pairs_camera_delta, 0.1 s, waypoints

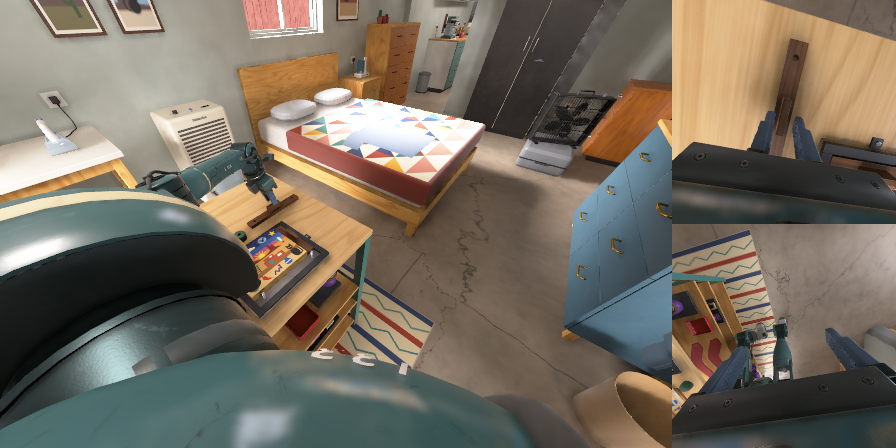R 375 160 199, 0 72 69, 77 44 -46, 110. L -241 -91 832, 16 57 81, 77 44 -46, 26. Base. Head 39 44. Camera 572, 0 -72 -69

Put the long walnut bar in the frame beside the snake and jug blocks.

R: position x=+0 y=+0 z=+0 | L: position x=+1 y=+13 z=+13 rotation rx=+0.1 ry=+0.0 rz=+0.0 | base forward=+0 left=+0 turn_left=+0.0 | head pan=-0.6 tilt=+0.0
